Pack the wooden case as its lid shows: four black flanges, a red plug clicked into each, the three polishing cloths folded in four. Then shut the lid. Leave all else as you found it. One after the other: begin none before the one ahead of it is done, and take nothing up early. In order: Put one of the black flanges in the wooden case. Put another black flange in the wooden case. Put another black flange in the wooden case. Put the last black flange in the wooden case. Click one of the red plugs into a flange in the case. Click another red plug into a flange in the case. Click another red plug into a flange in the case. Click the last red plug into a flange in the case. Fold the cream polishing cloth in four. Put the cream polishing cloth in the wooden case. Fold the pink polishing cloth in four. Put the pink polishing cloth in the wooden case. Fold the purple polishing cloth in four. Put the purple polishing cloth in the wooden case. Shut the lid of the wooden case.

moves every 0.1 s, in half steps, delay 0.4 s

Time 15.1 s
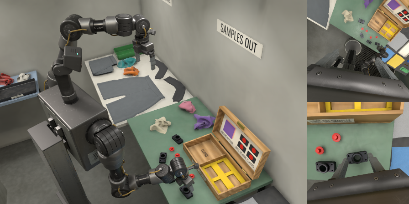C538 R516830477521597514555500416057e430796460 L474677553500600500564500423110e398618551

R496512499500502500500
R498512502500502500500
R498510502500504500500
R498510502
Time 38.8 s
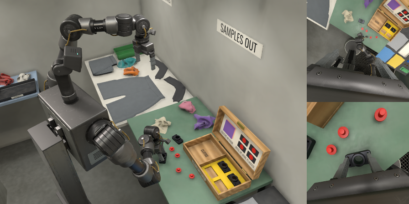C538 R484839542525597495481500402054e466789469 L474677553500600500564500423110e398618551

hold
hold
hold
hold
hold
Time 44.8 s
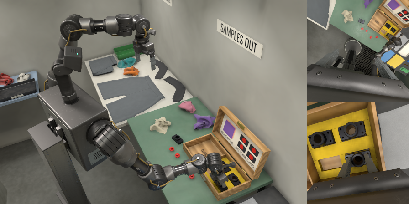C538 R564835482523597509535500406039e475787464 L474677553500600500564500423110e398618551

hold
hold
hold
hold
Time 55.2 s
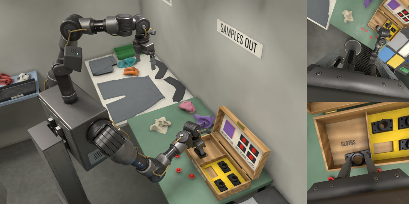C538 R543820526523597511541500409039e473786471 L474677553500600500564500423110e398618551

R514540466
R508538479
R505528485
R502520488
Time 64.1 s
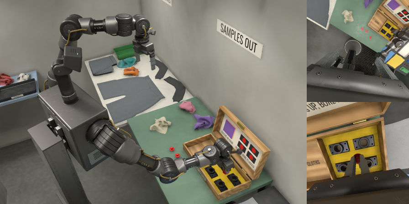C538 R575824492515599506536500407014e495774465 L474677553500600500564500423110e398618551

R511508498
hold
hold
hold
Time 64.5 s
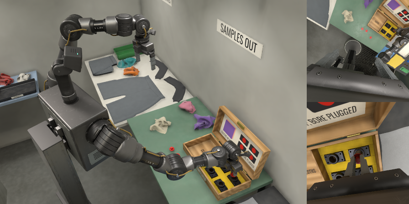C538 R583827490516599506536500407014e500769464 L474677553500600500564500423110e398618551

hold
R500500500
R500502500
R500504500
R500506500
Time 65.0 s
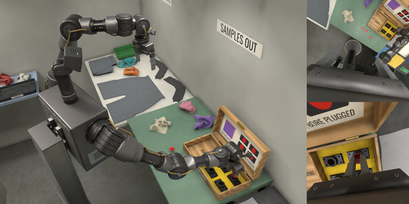C538 R584828490516599506536500407014e501768464 L474677553500600500564500423110e398618551

R500508500
R500508502
R498508502
R500508500500502498500
R500508500
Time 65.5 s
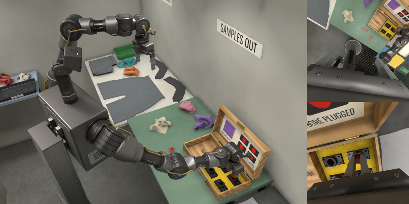C538 R584829490516599506536500407014e501768464 L474677553500600500564500423110e398618551

R500510500500500500500
R498508500
R500508500
R500510500
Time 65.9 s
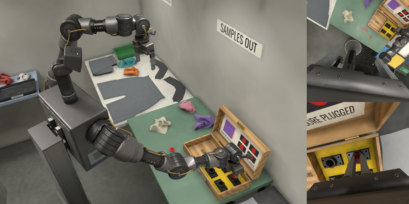C538 R584831490517598506536500407014e501768464 L474677553500600500564500423110e398618551

R500510500
R500508500
R500510500
R500514500
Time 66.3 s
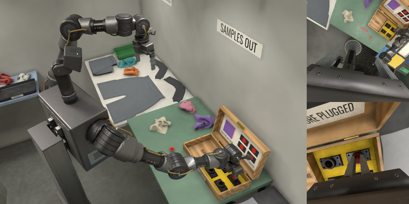C538 R584833490516598506536500407014e502768464 L474677553500600500564500423110e398618551

R500518500
R500520500
R500524500
R500526500
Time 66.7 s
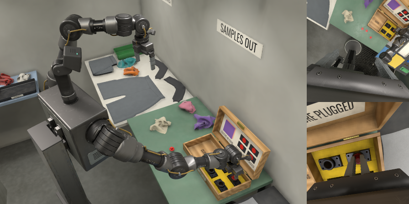C538 R584833490517598506536500407014e502767464 L473677553500600500564500423110e398618551

hold
R500526500
hold
hold
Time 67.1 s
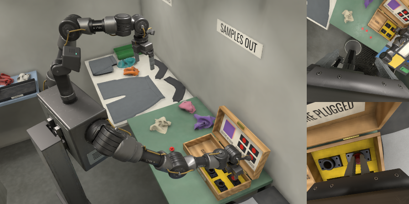C538 R584834490517598506536500407014e502767464 L473677553500600500564500423110e398618551

hold
R500520500
R500516500
R500510500
R500504500
R500500500
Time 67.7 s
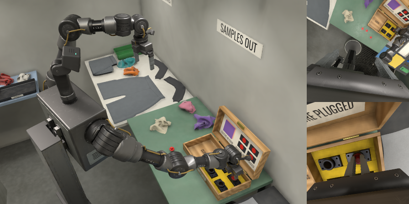C538 R584834490517598506536500407014e502767464 L473677553500600500564500423110e398618551

R500496500
hold
hold
R500496500
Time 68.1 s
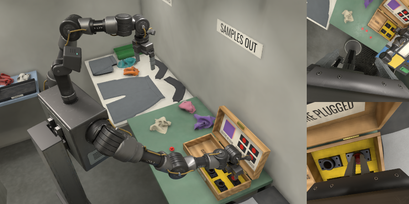C538 R584834490517598506536500407014e501768464 L474677553500600500564500423110e398618551

hold
hold
R500498500500500500517
hold
hold
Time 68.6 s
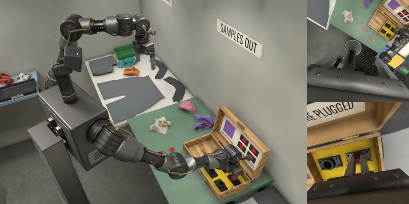C538 R584834490516598506536500407014e502768464 L474677553500600500564500423110e398618551

hold
hold
hold
hold
hold
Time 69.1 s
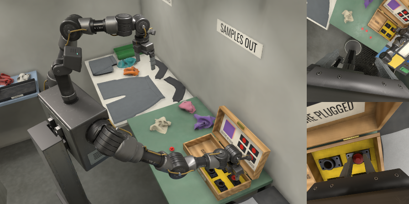C538 R584833490516598506536500407031e502767464 L474677553500600500564500423110e398618551

R498494500
R498486500
R500472500
R496462501
R474464508
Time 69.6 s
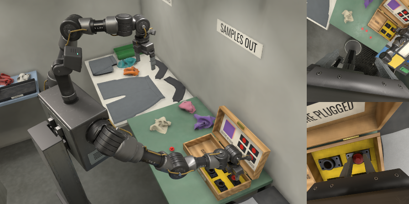C538 R584833490516598506536500407031e502768464 L474677553500600500564500423110e398618551

R450474518
R427486526
R412494530
R404502531
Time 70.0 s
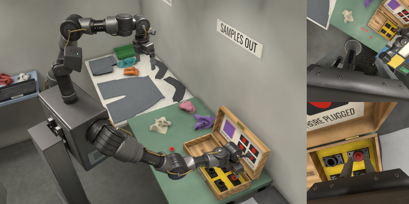C538 R582826491516598506536500407031e499770465 L474677553500600500564500423110e398618551

R401502532
R401502532
R401502532
R404502531
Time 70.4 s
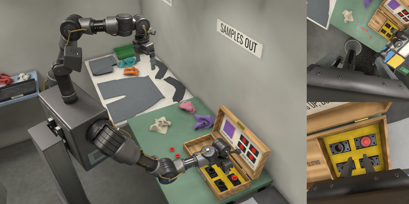C538 R565824496517598506536500407031e484781466 L474677553500600500564500423110e398618551

R403502533
R403502533
R403502533
R403502533
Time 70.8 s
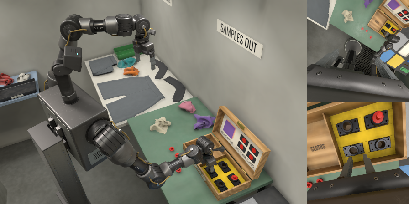C538 R546825503517598506536500407031e469789466 L474677553500600500564500423110e398618551

R406502531
R410506530
R421514525
R444528517
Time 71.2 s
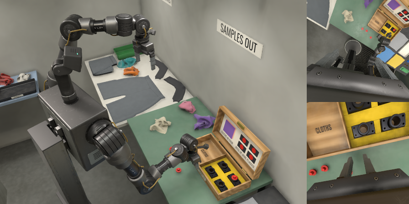C538 R526825509517598506536500407031e457793462 L474677553500600500564500423110e398618551

R466540511
R481548507
R489550504
R494546501500498500500
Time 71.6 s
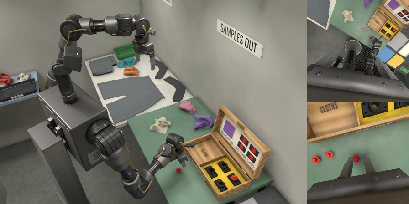C538 R509829514517598506536500407031e449795457 L474677553500600500564500423110e398618551

R496536501
R496524501
R496514501
hold
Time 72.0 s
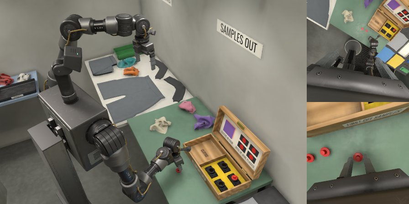C538 R507837515516598506536500407031e448796454 L474677553500600500564500423110e398618551

R500502500
hold
hold
R500500500500500500469
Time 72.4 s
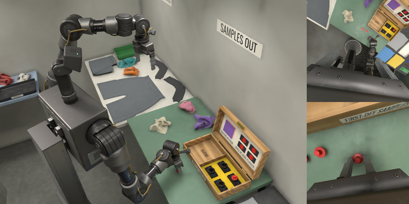C538 R506841515516598506537500407031e448796453 L474677553500600500564500423110e398618551

hold
hold
hold
R500502500
hold
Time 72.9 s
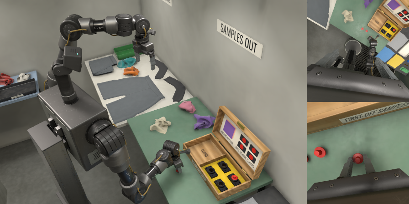C538 R507841515516598506537500407031e448796453 L474677553500600500564500423110e398618551

hold
hold
R500496500
R500488500
R502474502
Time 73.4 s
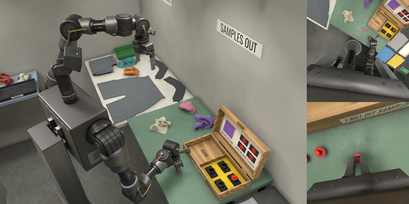C538 R506841515516598506537500407014e448796453 L474677553500600500564500423110e398618551

R502460502
R502444502e496498522
R504436501
R520440499
R540454501
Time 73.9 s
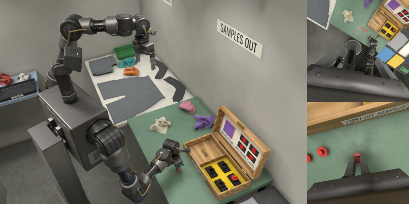C538 R507836516516598507537500407014e448796454 L474677553500600500564500423110e398618551

R567474499
R587490498
R598498498500502500500
R602498497
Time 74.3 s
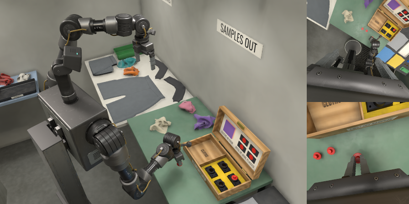C538 R511824516516598507537500407014e450795460 L474677553500600500564500423110e398618551

R600498496
R600498496
R600498498
R602498497
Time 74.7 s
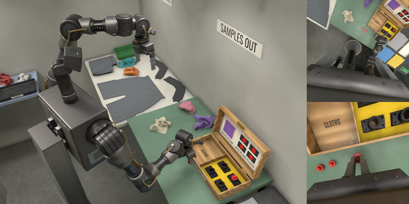C538 R530823515516599506536500407014e462791467 L474677553500600500564500423110e398618551

R602498497
R600500496
R589504499
R575512498
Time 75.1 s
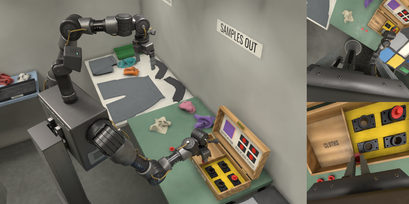C538 R553823515516599506536500407014e477784472 L474677553500600500564500423110e398618551

R551518498
R533520497
R519516497
R510510500
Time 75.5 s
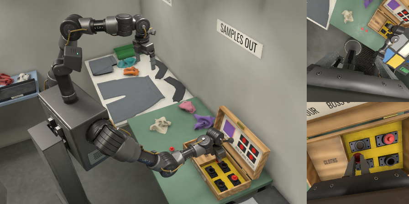C538 R569824514516599506536500407014e492773474 L474677553500600500564500423110e398618551

hold
R500502500
hold
hold
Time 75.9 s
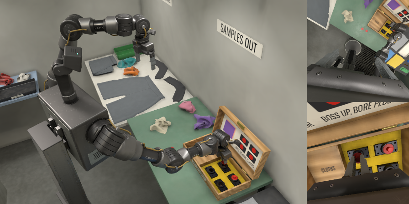C538 R574828514516598506536500407014e496769475 L474677553500600500564500423110e398618551

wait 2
R500500500
R500502500
R500504500
R500506500
R500506502500498500500
R500508502
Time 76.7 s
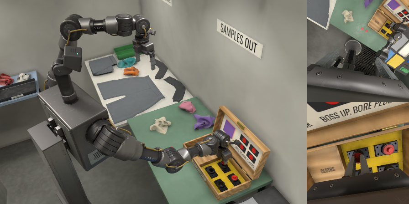C538 R574828514516598506536500407014e497769475 L474677553500600500564500423110e398618551

R500508500
R500508500
R500508500
R500508500
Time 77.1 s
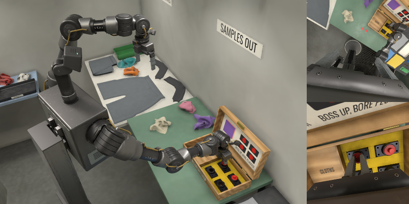C538 R574830514516598506537500407014e497769475 L474677553500600500564500423110e398618551

R500508500
R500508500
R500510500
R500510500
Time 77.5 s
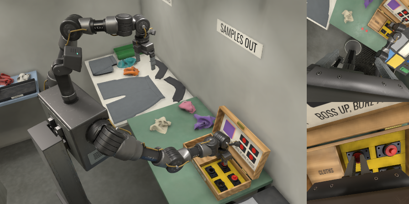C538 R574832514516598506537500407014e497769475 L474677553500600500564500423110e398618551

R500510500
R500510500
R500514500
R500518500
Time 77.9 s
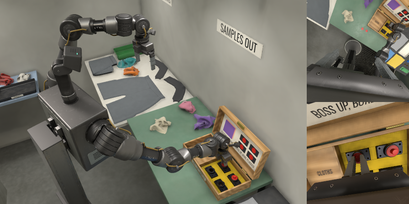C538 R574833514516599506537500407014e497768475 L474677553500600500564500423110e398618551

R500522500
R500524500
R500526500
R500526500
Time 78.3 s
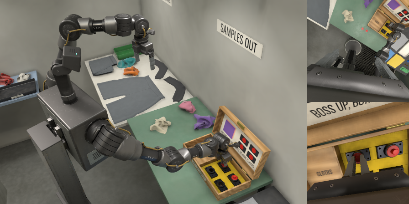C538 R574833514517598507537500407014e498768475 L473677553500600500564500423110e398618551

hold
R500528500
hold
hold
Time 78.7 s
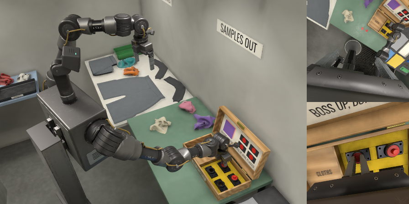C538 R574834514517598506537500407014e498768475 L473677553500600500564500423110e398618551

hold
R500522500
R500516500
R500508500
R500502500
R500500500
R500496500
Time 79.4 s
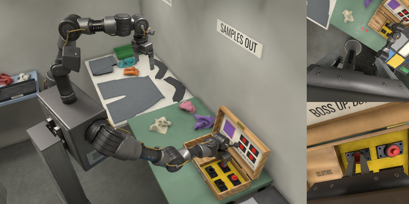C538 R574834514517598506537500407014e498768475 L473677553500600500564500423110e398618551

hold
hold
hold
R500498502500500500517
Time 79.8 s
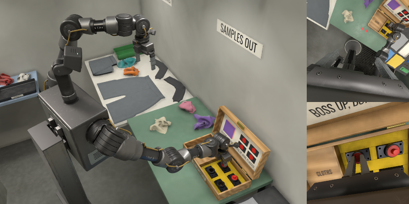C538 R574834514516599506537500407014e497769475 L474677553500600500564500423110e398618551

hold
hold
hold
hold
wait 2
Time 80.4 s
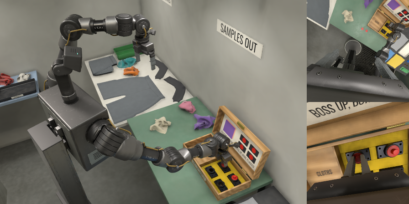C538 R574833514516598506537500407031e497768475 L474677553500600500564500423110e398618551

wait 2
R500496500
R500488500
R500474498
R496466499
R483464507
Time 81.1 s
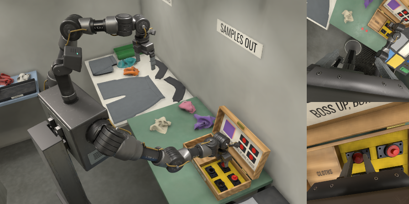C538 R574833514516599506537500407031e497768475 L474677553500600500564500423110e398618551

R463470516
R439482526
R421494536
R412502540
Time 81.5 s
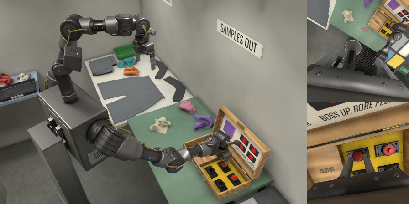C538 R573827515516598506537500407031e496770475 L474677553500600500564500423110e398618551

R412502540
R415500538
R412500540
R412502540
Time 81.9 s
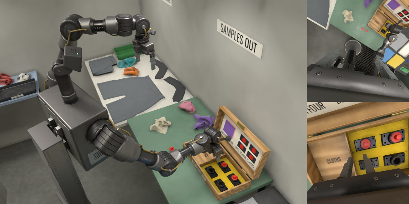C538 R558825521516598506537500407031e484778476 L474677553500600500564500423110e398618551

R412502540
R413502538
R414500540
R414500540
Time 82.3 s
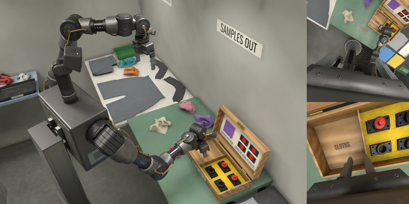C538 R540825529516598506537500407031e474784475 L474677553500600500564500423110e398618551

R415502538
R425508534
R439518528
R458530519
